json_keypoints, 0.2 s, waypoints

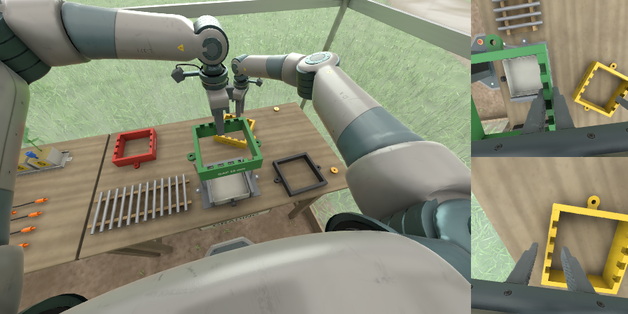R 790 -215 73, 0 0 -100, -83 56 0, 46. L 512 -62 266, 0 0 -100, 100 0 0, 14. Base. Camera 127 -19 657, 55 -14 -82, -25 -97 0
{"right": {"points": [789.9, -215.0, 193.1, 817.7, -233.1, 73.1, 762.7, -196.4, 73.1]}, "left": {"points": [511.6, -62.4, 385.9, 528.9, -62.4, 265.9, 495.1, -62.5, 265.8]}, "base": [0.0, 0.0, 0.000]}

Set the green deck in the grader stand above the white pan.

{"right": {"points": [789.6, -214.0, 192.9, 817.8, -232.4, 73.1, 762.7, -195.9, 72.7]}, "left": {"points": [512.9, -61.3, 381.9, 522.9, -61.6, 261.9, 502.8, -61.5, 262.0]}, "base": [0.4, 0.8, 0.000]}
